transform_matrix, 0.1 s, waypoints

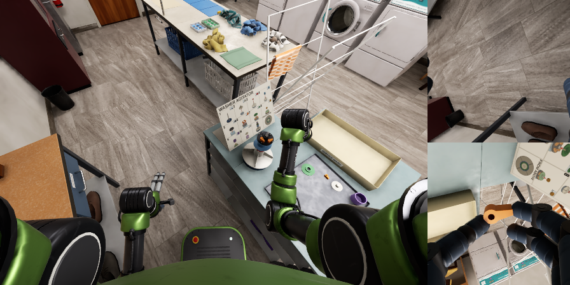R 562 -394 286, 62 -21 -76, 65 68 34, 18, tips 0 -18 145, 12 20 147, -12 15 145. L 316 224 192, 64 -1 -77, -77 1 -64, 126, tips 0 75 145, 12 -74 147, -12 -74 147. Base. Camera 101 -3 915, 54 -2 -84, -3 -100 0
right matrix: -0.446 0.647 0.619 0.562 0.696 0.685 -0.215 -0.394 -0.563 0.335 -0.756 0.286; gripper: 0.018; thumb: 0.000 -0.018 0.145; index: 0.012 0.020 0.147; middle: -0.012 0.015 0.145
left matrix: -0.011 -0.769 0.639 0.316 -1.000 0.010 -0.005 0.224 -0.002 -0.639 -0.769 0.192; gripper: 0.126; thumb: 0.000 0.075 0.145; index: 0.012 -0.074 0.147; middle: -0.012 -0.074 0.147
base: 0.000 0.000 0.000

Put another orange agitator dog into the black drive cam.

right matrix: -0.795 0.420 0.437 0.574 0.371 0.908 -0.196 -0.354 -0.479 0.007 -0.878 0.306; gripper: 0.004; thumb: 0.000 -0.014 0.144; index: 0.012 0.014 0.145; middle: -0.012 0.014 0.145
left matrix: -0.012 -0.767 0.642 0.316 -1.000 0.011 -0.005 0.223 -0.004 -0.642 -0.767 0.192
base: 0.001 0.000 0.000
